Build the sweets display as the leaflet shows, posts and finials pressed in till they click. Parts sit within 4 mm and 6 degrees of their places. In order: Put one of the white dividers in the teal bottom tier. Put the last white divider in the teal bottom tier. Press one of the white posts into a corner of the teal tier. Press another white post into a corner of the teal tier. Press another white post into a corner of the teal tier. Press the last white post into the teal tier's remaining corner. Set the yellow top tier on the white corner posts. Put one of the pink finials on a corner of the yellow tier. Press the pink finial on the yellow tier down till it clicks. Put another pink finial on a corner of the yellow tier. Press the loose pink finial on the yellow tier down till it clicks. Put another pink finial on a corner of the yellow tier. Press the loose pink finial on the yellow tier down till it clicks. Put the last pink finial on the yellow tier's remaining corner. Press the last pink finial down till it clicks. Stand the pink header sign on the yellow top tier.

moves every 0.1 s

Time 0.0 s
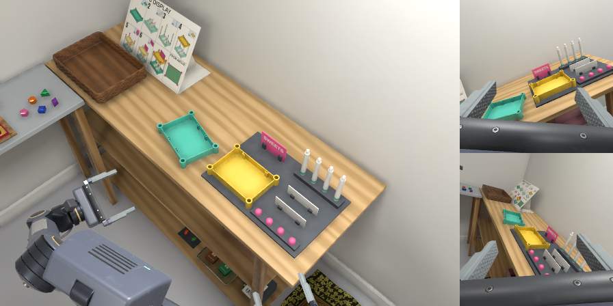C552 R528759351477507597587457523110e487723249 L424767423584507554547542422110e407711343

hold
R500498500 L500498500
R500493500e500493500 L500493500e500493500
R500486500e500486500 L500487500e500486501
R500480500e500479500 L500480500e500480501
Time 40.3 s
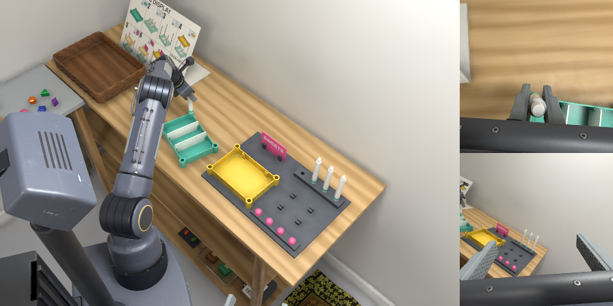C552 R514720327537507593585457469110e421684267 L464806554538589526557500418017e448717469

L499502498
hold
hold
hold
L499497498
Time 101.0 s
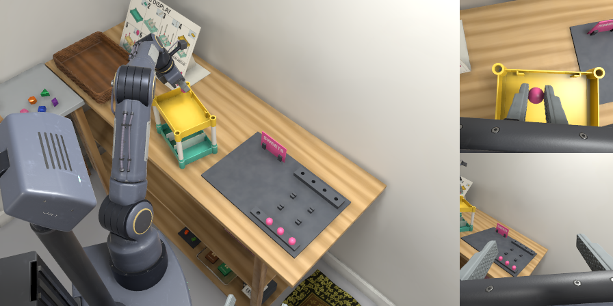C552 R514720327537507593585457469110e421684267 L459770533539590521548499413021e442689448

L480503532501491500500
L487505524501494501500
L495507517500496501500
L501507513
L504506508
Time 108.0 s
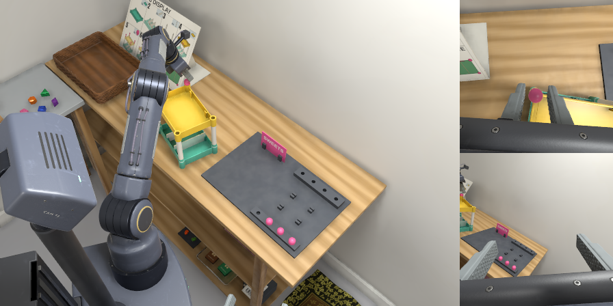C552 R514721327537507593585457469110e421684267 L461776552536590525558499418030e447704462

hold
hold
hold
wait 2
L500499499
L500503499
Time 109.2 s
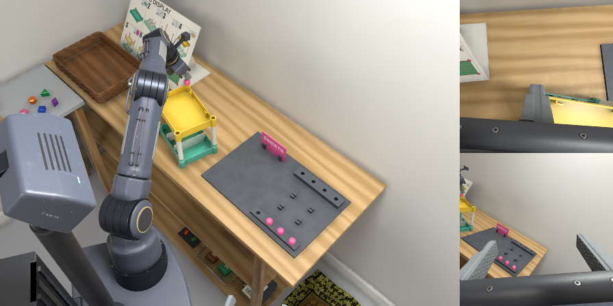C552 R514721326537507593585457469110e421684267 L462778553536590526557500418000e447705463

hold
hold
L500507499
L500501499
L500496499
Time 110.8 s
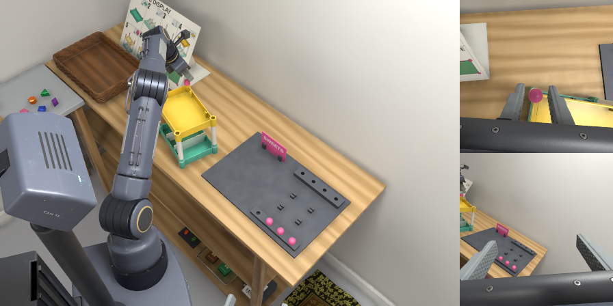C552 R514720327537507593585457469110e421684267 L461776552536590525558499418032e447704462

L500500498
L499505498
L498510498
L498513498
L498511498
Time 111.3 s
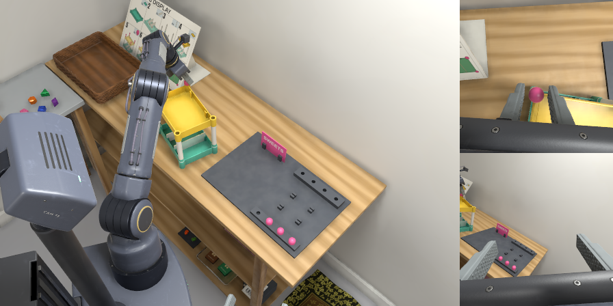C552 R514720327537507593585457469110e421684267 L461781552536590525558499418032e447705463

L499506498
hold
hold
L500499499501500500468
hold
hold
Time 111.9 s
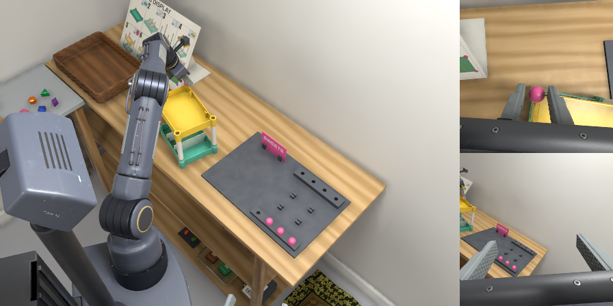C552 R514720327537507593585457469110e421684267 L461782552536590525558500418031e447705463

hold
L500497499
L500495498
L500492498
hold
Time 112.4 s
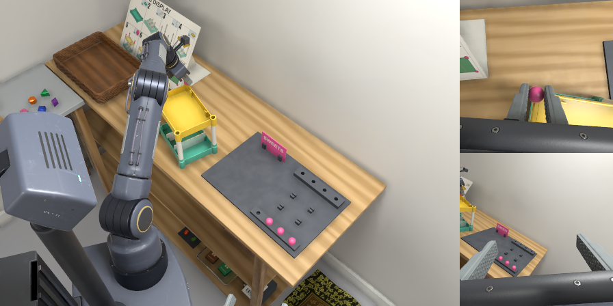C552 R514720327537507593585457469110e421684267 L461781552536590526557500418021e447704462

L499496499
hold
hold
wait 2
L500504499
L500509499499500500517
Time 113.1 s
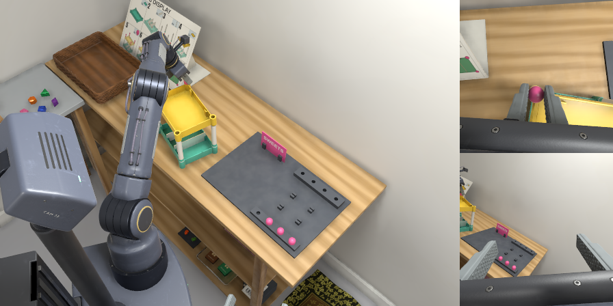C552 R514720327537507593585457469110e421684267 L461781552536590525558500418021e446705462

hold
L500502499
hold
hold
hold
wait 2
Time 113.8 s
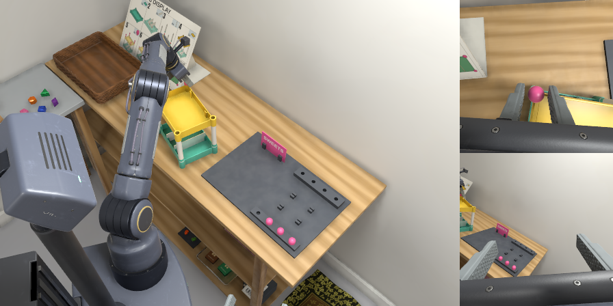C552 R514721327537507593585457469110e421684267 L461783552536590525558500418038e447706463

L500499498
hold
L499497498
L495487496
L492477492
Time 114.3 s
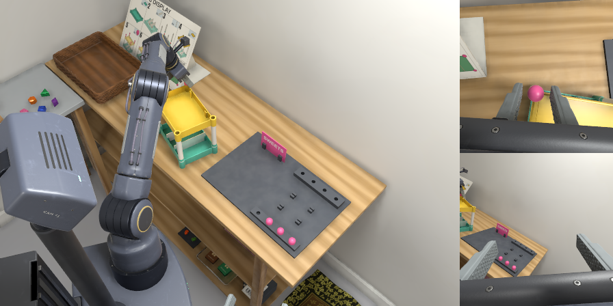C552 R514721327537507593585457469110e421684267 L460781551536590524557499418038e446705463

L494472487501501500500
L500476480500503500500
L511483471500507500500
L523489462500510500500
L532496456500512500500
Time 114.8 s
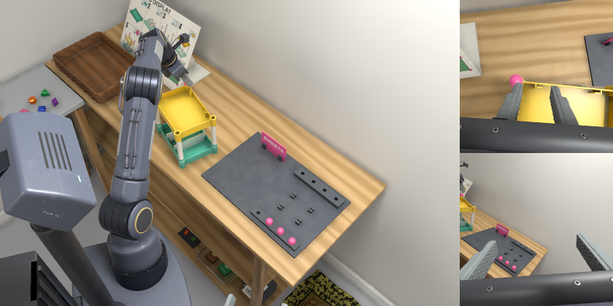C552 R514720327537507593585457469110e421684267 L463771540538590522550500414038e445693453

L536500454500513500500
L536503454500513500500
L535504454499513500500
L535506453499512500500
L534507453500512500500
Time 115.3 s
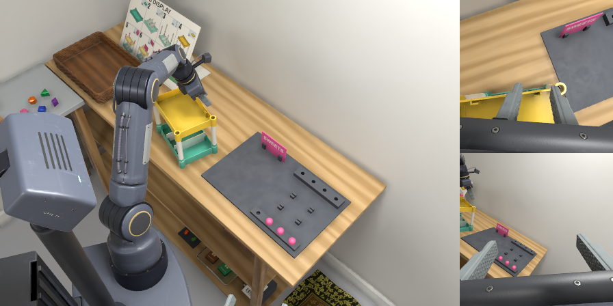C552 R514721327537507593585457469110e421684267 L482773517542590513530500405038e444684441

L532509453500512500500
L531511453500512500500
L529514453499512500500
L529516452499512499500
L527517453500512500500
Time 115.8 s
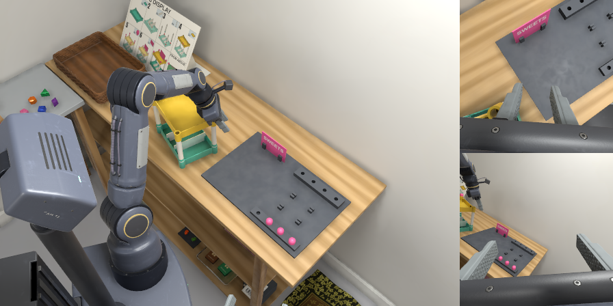C552 R514721327537507593585457469110e421684267 L498780493544590503509499400038e443680435

L527518451500512500500
L525518451500512500500
L524519450500512500500
L523519451500512500500
L523520450499512500500
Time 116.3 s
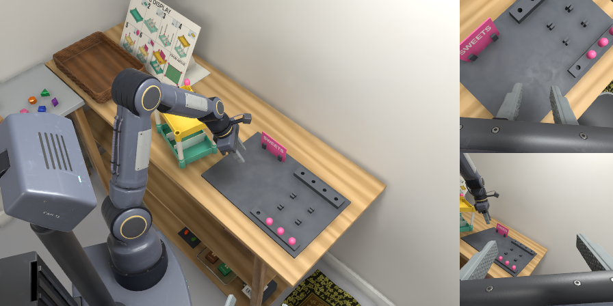C552 R514721327537507593585457469110e421684267 L510789470543590495490500401038e447680434

L522521450499512499500
L521521451500512499500
L521522451500513500500
L520523454500512500500
L517524459500511500500
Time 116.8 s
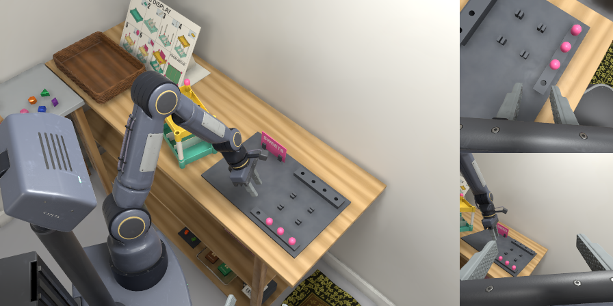C552 R514721327537507593585457469110e421684267 L522801443541590485466499406038e458684435

L513524468500509500500
L510523477500506500500
L507520486
L504514493
L502508497
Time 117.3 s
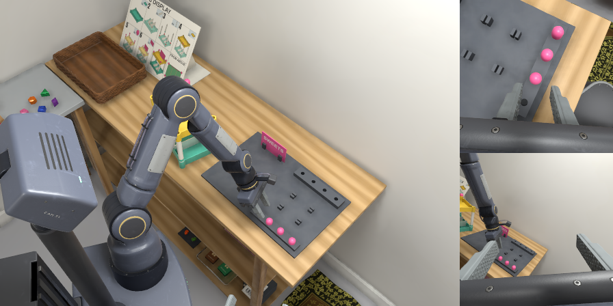C552 R514721327537507593585457469110e421684267 L527812432539590481458500409038e467691439

hold
L499501500
hold
hold
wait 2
L505505498
